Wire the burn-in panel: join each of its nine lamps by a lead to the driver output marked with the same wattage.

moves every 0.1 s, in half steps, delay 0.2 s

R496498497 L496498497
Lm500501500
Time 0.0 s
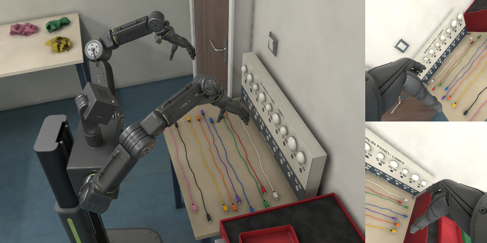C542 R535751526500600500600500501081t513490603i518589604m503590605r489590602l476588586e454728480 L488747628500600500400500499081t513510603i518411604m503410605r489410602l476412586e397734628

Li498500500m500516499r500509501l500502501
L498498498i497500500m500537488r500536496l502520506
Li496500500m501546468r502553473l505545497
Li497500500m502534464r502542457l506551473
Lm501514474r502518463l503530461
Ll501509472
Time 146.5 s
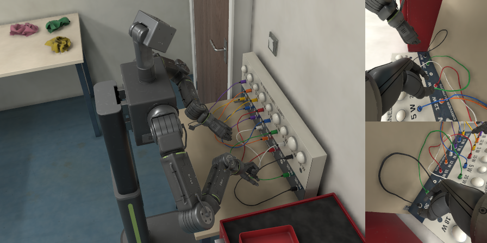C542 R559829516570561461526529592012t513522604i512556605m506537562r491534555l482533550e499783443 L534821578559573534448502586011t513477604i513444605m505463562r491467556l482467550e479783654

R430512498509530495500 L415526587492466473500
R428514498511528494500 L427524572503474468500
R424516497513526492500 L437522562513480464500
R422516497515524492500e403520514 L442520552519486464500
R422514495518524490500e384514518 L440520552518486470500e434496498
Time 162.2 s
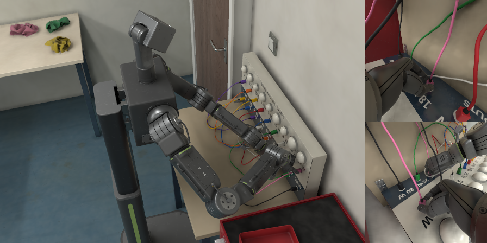C542 R600819521577563489478542588004t517528604i514552606m506538553r492536547l482535543e521780455 L590847559562563546478458588003t513472604i513450605m506463556r491465549l482467545e506789606

R463470507t498494500i499505500m500499503r500500501l500499503 L468472483t500502500i500498500m500500502l500500501
R456464508t497494500m500500505r500497503 L465466479l500500501
R459468506t497496500m500500505r500498505l501498505 L467468479
R465474505r500499503l500499503 L472472482
R477482505t499499500r500500502l500500502 L481482489
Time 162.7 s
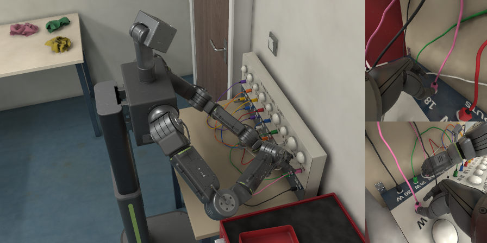C542 R595815521577563489478542588012t515523604i513557606m506537556r492535549l482534545e519779452 L585843555563563546478458588014t513480604i513442605m506464563r491467555l482467550e504790608

Rm499500502r500500502l500500501
Rl500500501
R498498502t499500500m500500502r500500502l500500501
Rm500500502r500500502l500500501
Rl501499501 L496496501
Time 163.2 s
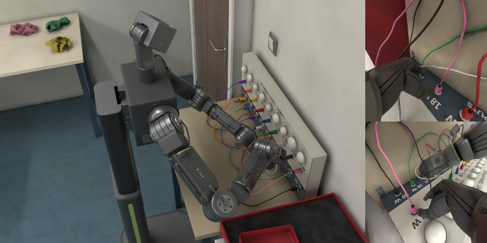C542 R590811522577563489478542588014t513521604i513558606m505537560r492534554l482533549e518777450 L582840553563563546478458588014t513479605i513442605m506463563r491467556l482467550e503791609

R496498501 L482488497500498498500
R494498501500502500500m500499501 L465480493498496498500
R490496501502504498500 L439466487498494498500
R486494500 L419456484496494497500t500503500i500497500
R484494500502506498500 L404442490493496493500t500509500i500491500
R482494499502506498500 L396434503489496490500t500510500i500491500
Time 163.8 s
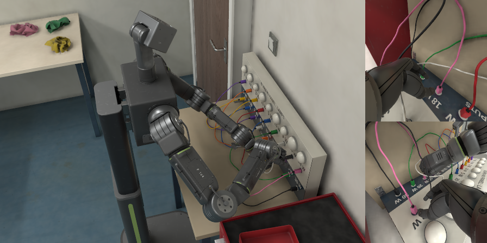C542 R590811522577563489479542588014t513521604i513558606m505536562r492534555l482532550e518777450 L577837552562563546476459588014t513479605i513442605m506463563r491467556l482467550e501792610

R480494501505508497500 L411432540488496488500
R477494503505510497500 L433436575488496488500
R475494504507512497500 L457442605489496490500
R477492507507512497500t500498500i500502499 L471448619493492493500
R475492506507512495500t500492500i500507499 L480450624499490496500e463466604
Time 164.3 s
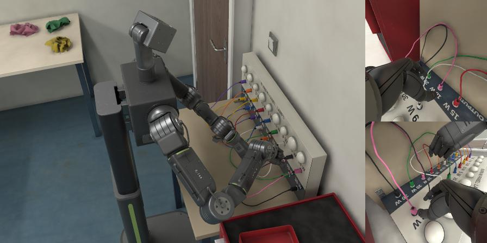C542 R586810522577562487484539590014t513521604i513558606m505536562r492534555l482532550e515778448 L559824555565562543472467590029t512489605i513433605m506463563r491467556l482467550e492797622

R475492508507512495500t500490500i500510500 L482450625500488498500
R475494508507512495500 L484450623502488498500
R476492511507512497500 L482452623502486498500
R478492511507512497500 L484452623504484499500
R480492513507510497500 L484452623504482501500
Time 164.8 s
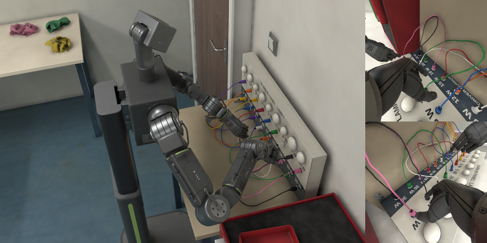C542 R582809523578561483493535593027t512512604i513567605m505536562r492534555l482532550e512780447 L553813580565561546465471589029t513490605i513432605m506463563r491467556l482467550e482790644

R482494514505510497500 L484450623504484501500
R484496512505508497500 L485452621502486498500
R484496510503506496500 L483454615500488498500
R487496508502506498500 L485458605499490496500
R489496506502504498500 L486464585499492496500
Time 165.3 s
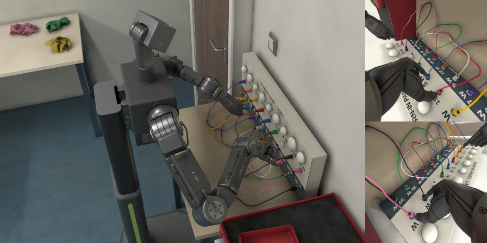C542 R578807525578560479501531595029t512511604i513568606m505536562r492534555l482532550e510783449 L550803607560560554455469584029t513490605i513432605m506463563r491467556l482467550e471778661

R491498505502504498500 L491474565
L495484538
L497492518
hold
hold
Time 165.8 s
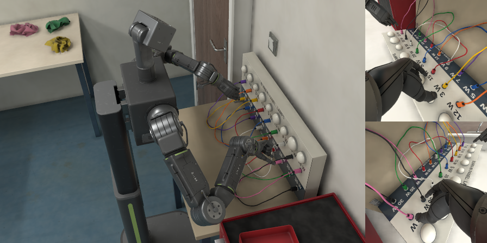C542 R576807527578559478505529595029t512511604i513568606m505536562r492534555l482532550e509785450 L547796624558559556450471582029t513490605i513432605m506463563r491467556l482467550e460765671

hold
hold
hold
L499498496
hold
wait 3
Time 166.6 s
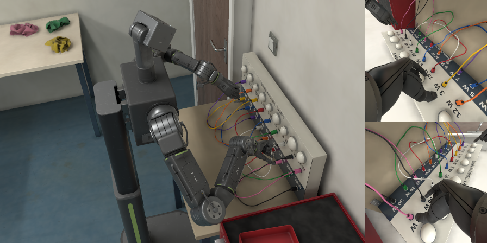C542 R576807527578559478505529595029t512511604i513568606m505536562r492534555l482532550e508785450 L547796625558559556450471582029t513490605i513432605m506463563r491467556l482467550e459765671

hold
hold
hold
hold
hold
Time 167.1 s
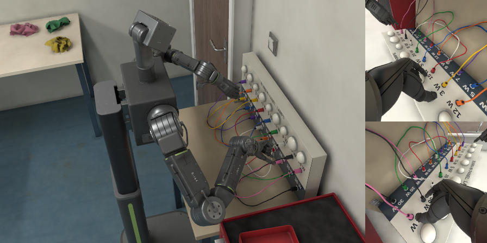C542 R576807527578559478505529595029t512511604i513568606m505536562r492534555l482532550e508785450 L547796625558559556450471582029t513490605i513432605m506463563r491467556l482467550e460765671

hold
hold
hold
hold
hold
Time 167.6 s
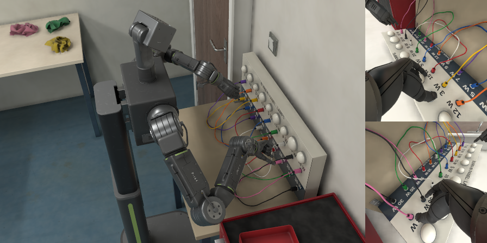C542 R576807527578559478505529595029t512511604i513568606m505536562r492534555l482532550e508785450 L547796625558559556450471582029t513490605i513432605m506463563r491467556l482467550e460765671

done
